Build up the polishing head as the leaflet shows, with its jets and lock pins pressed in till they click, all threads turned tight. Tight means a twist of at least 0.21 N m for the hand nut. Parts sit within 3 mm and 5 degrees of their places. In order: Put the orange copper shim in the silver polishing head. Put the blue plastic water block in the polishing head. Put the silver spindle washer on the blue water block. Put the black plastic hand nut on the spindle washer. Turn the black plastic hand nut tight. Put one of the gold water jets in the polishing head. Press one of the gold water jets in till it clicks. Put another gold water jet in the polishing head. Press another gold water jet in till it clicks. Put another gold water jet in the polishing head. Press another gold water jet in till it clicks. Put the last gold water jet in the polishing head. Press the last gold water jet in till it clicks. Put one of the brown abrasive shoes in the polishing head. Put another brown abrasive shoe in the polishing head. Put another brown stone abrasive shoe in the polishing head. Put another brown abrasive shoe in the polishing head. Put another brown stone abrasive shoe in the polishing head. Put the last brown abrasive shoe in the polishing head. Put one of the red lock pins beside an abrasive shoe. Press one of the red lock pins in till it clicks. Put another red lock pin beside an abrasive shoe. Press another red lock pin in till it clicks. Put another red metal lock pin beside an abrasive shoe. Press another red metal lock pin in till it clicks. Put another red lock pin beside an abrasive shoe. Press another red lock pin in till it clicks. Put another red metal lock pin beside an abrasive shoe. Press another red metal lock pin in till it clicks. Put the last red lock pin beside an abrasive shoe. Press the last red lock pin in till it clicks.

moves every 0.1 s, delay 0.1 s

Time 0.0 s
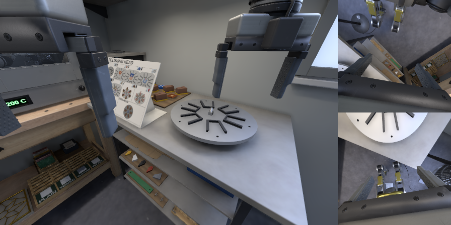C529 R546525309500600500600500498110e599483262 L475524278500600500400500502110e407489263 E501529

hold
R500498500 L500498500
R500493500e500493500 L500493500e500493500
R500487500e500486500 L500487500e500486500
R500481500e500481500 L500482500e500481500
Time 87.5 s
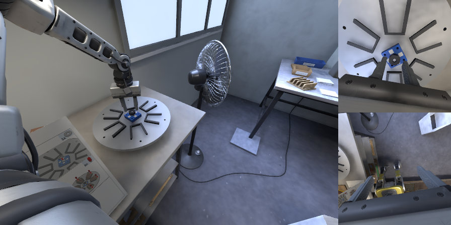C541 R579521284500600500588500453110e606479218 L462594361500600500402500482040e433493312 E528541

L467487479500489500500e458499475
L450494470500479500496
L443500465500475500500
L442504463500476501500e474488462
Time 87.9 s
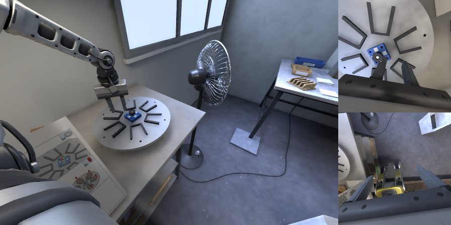C541 R579521284500600500588500453110e606479218 L449590353500600500406500466036e419492303 E528541

L442506461500477501500e483486463
L442505460500476501497e488486464
L443505458499476501500e491487465
L444505456499476501500e494488467
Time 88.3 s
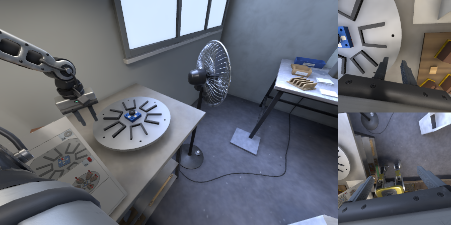C541 R579521284500600500588500453110e606479218 L424592336500600501424501435033e410487286 E528541

L446505454500476500500e495490468
L448505452500477500496
L451505449500477501500
L454505447499477501500
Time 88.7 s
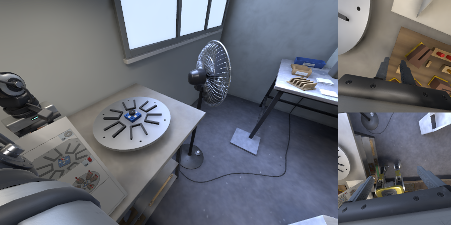C541 R579521284500600500588500453110e606479218 L398595313501600501455501411029e406483267 E528541

L456505445499477501500
L457505444500476501497
L457506444500475501500
L459509447499476500500
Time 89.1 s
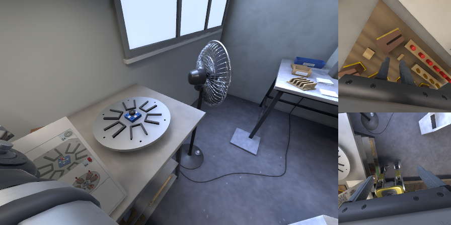C541 R579521284500600500588500453110e606479218 L382597292500600501485501401026e404483256 E528541

L468515458499483500500
L479518471499491501500
L489513486499496501500
L497505496
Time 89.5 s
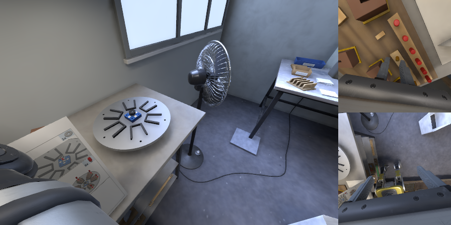C541 R579521284500600500588500453110e606479218 L368604273500600500512500401026e400490247 E528541

L500501500
hold
hold
L500507499
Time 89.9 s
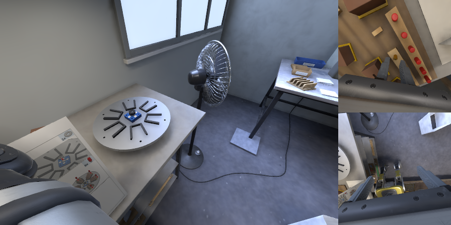C541 R579521284500600500588500453110e606479218 L367604272500600500513500401026e399490247 E528541

L501515499
L501517499
L501514500
L500508500
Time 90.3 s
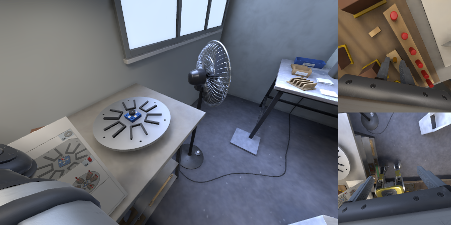C541 R579521284500600500588500453110e606479218 L367609272500600500512500401026e397493249 E528541

L500503500
hold
hold
L500500500500500500474
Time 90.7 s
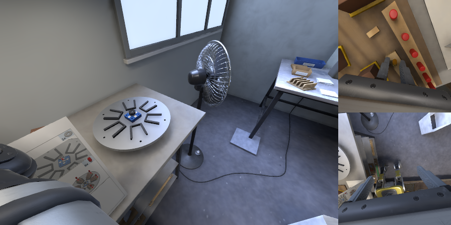C541 R579521284500600500588500453110e606479218 L367611272500600500512500401026e396494249 E528541

hold
hold
hold
L500498500
L500487500
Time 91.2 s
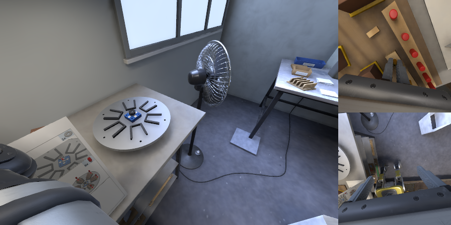C541 R579521284500600500588500453110e606479218 L367612272500600500512500401010e396494249 E528541

L503476503e512483497
L518470517e518476508
L533472534e521472519
L544480544e520476531
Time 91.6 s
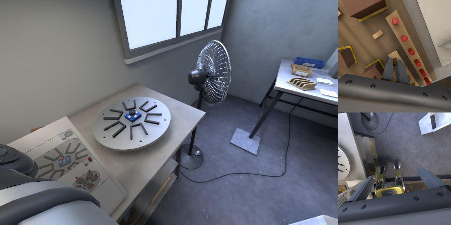C541 R579521284500600500588500453110e606479218 L373601277499600500512500401010e404484253 E528541

L548489549e519482538
L550495550e518488541
L551496550e520491541
L551496550e522493540
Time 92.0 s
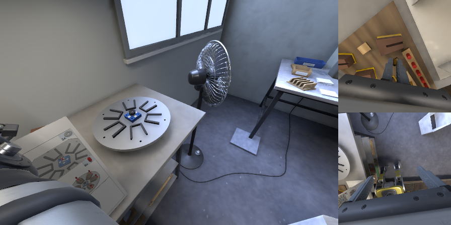C541 R579521284500600500588500453110e606479218 L391596296499600499512499401010e410478266 E528541

L551496551501499499500e523496538
L551495551e522499534
L551495551e514504528
L551495551e504510523
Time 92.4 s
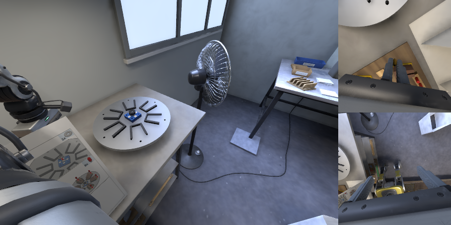C541 R579521284500600500588500453110e606479218 L416594320499600499513499401010e422477287 E528541

L550495551e497516523
L550494552501500499500e492523525
L549494552e491530528
L546496550e505527532
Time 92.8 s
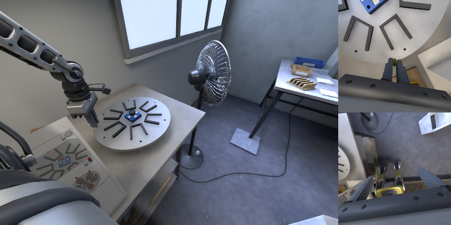C541 R579521284500600500588500453110e606479218 L435593339500600499513499401010e421483295 E528541

L542500545
L533507533
L521512522e510518521
L509509512e500514511
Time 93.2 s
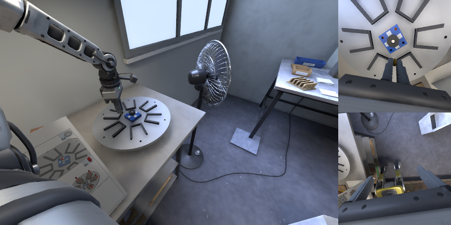C541 R579521284500600500588500453110e606479218 L453593357500600499513499401010e427492308 E528541

L502504504e499506503
Le500501500
L500500500
hold
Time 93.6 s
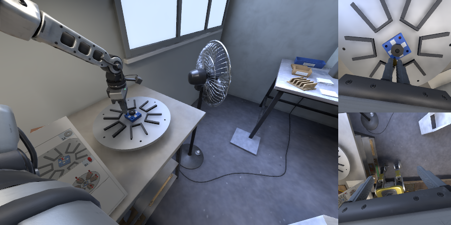C541 R579521284500600500588500453110e606479218 L456596360500600500513500401010e427496311 E528541

hold
hold
L500501500
L499502500
L499504500
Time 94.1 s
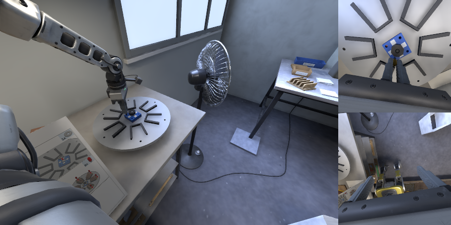C541 R579521284500600500588500453110e606479218 L456596360500600500513500401010e427496311 E528541

L500505500
L500506500
L500506500
L500503500500499500500
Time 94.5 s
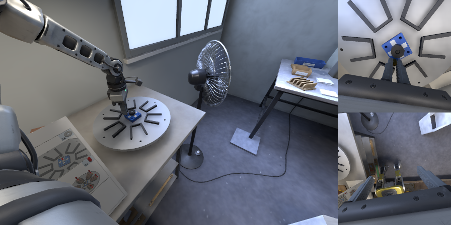C541 R579521284500600500588500453110e606479218 L456598360500600500513500401010e428497312 E528541

hold
hold
L500501500
L500502500500500500511
L500502500
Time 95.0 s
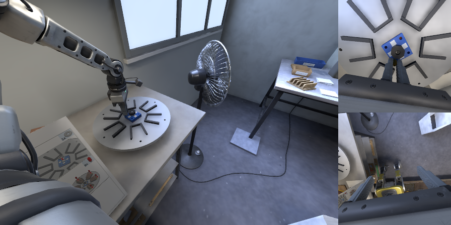C541 R579521284500600500588500453110e606479218 L456599360500600500514500401010e428498313 E528541

hold
hold
L500499500
L500491500
L500484500
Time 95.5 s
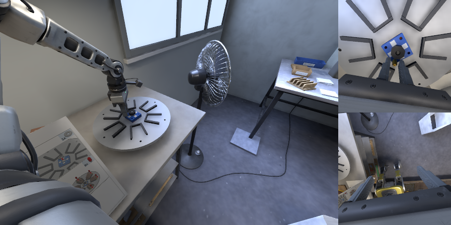C541 R579521284500600500588500453110e606479218 L456599360500600500514500401021e428497312 E528541

L500488500
L500495499
L500499500
hold
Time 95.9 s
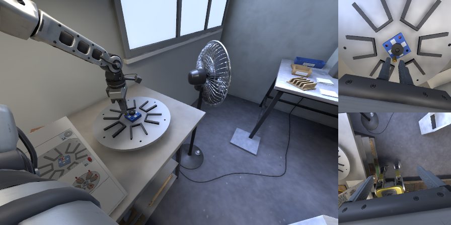C541 R579521284500600500588500453110e606479218 L456595360500600500514500401021e427496311 E528541

L500500500500500500479
L500500500
hold
hold
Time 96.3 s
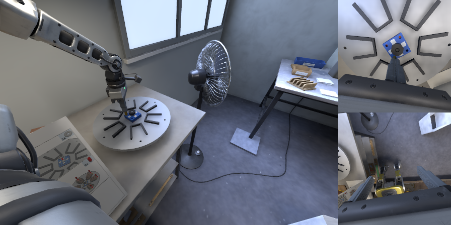C541 R579521284500600500588500453110e606479218 L456595360500600500514500401000e427496311 E528541

L500501500
L500506500
L500512500
L500514500
L499519499
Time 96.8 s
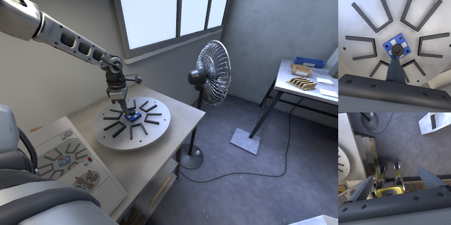C541 R579521284500600500588500453110e606479218 L456596361500600501514501401000e427496312 E528541

L499519500
hold
L499519499498500500500
hold
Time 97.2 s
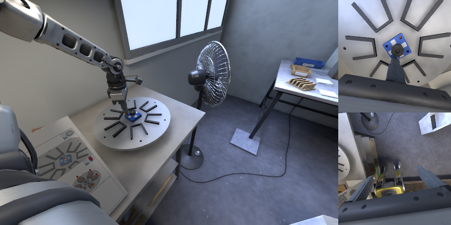C541 R579521284500600501588500453110e606479219 L456596362500600501514501401000e427497313 E528541

L499517499
L499508500
L497496497
L484485485499494500500
L470477470500488500510
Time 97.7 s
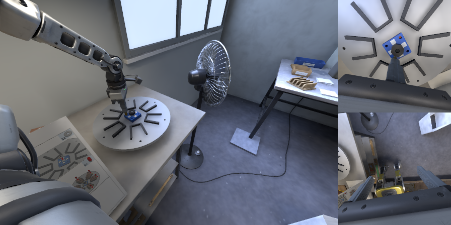C541 R579521284500600500588500453110e606479218 L455595360500600500514500401000e427496311 E528541

L460485458500482500507e474477460
L455498453500477500509e480478460
L453504452500476500500e485480460
L453505452500477500510e489483462
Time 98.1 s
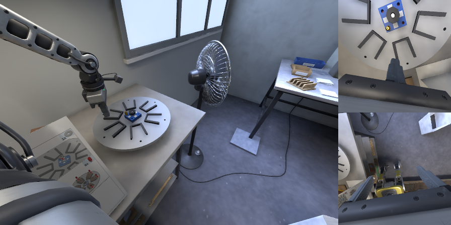C541 R579521284500600500588500453110e606479218 L439590344500600500538500408000e417487295 E528541

L452505452499477500500e493485464
L452505452499477501503e495487466
L452505452499477501500e495490467
L452505452500477501503
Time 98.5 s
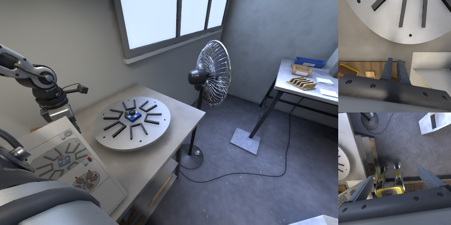C541 R579521284500600500588500453110e606479218 L416592320500600500571500429013e412480275 E528541

L452505452500478501500
L452504452499478501500
L452504452499478500500
L451505452500478500505
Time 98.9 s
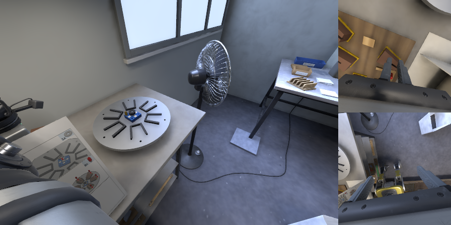C541 R579521284500600500588500453110e606479218 L395594299500600500590500457016e408479260 E528541

L451505452500477501500
L451505452499477501503
L452506453499476501500
L455509455499476501500e490513486
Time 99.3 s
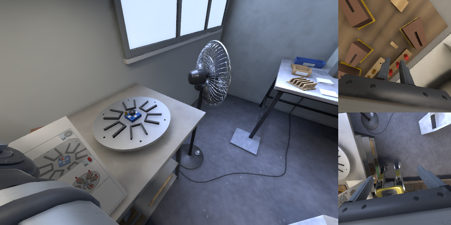C541 R579521284500600500588500453110e606479218 L375597278501600501600499491024e404484247 E528541

L464514464499483501500e488515494
L475517476499492501500e487517497
L487513489500497501500e492511499
L496505497
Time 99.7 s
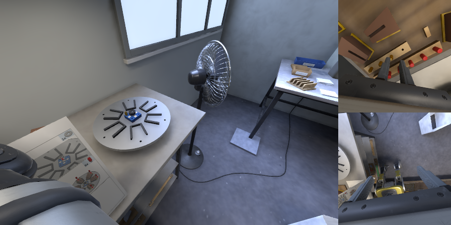C541 R579521284500600500588500453110e606479218 L362603265500600500599500512024e400490244 E528541

hold
hold
hold
L500508500
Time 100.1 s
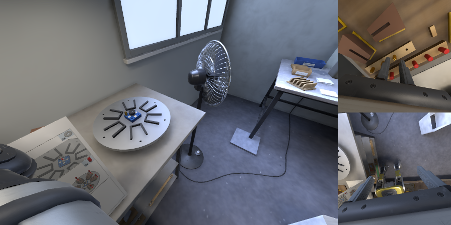C541 R579521284500600500588500453110e606479218 L361604264500600500599500513024e399491244 E528541

L500515500
L499517501
L499515500
L501509500
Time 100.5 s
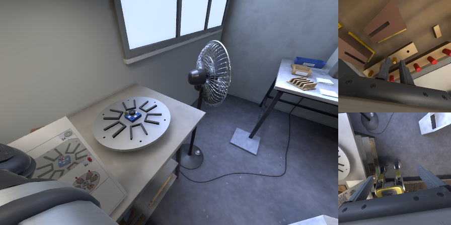C541 R579521284500600500588500453110e606479218 L361609264500600500599500513024e397494245 E528541

hold
L500500500
hold
L500500500500500499476
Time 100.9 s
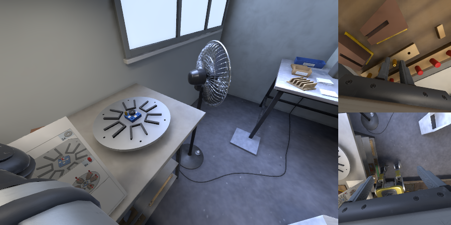C541 R579521284500600500588500453110e606479218 L361611264500600500599500513024e396496246 E528541

hold
hold
hold
L500498500
L500488500
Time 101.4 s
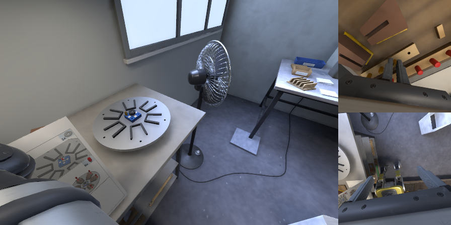C541 R579521284500600500588500453110e606479218 L361611264501600500599499513010e396496246 E528541

L503477503
L517471515
L534472529
L546480540
